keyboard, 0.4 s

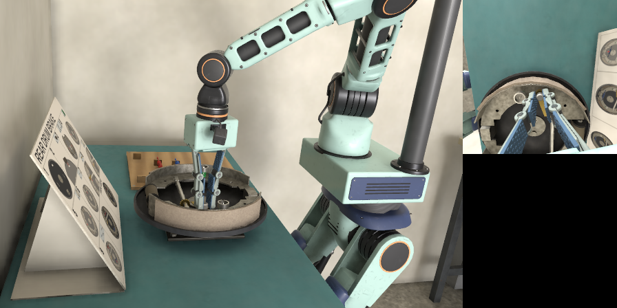R -18 410 914, 0 100 0, -87 0 -49, 15. Base. Camera 514, 3 32 95, 100 -9 0

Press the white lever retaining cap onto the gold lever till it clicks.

> f5 x14
